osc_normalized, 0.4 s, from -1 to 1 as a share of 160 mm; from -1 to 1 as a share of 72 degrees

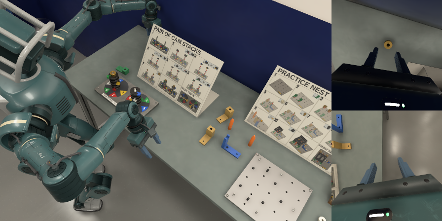R 471 -224 161, 37 -23 -90, -54 -84 -1, 60. L 487 568 77, 0 0 -100, 71 -70 0, 47. Base. Camera 494 -689 1038, 3 59 -81, 100 -6 0

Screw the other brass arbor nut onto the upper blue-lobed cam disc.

[0.000, 0.000, 0.000, 0.000, 0.000, 0.000, -0.09, 0.032, 0.008, -0.145, 0.000, 0.000, -0.007, 0.14, 0.000, 0.000, 0.000]
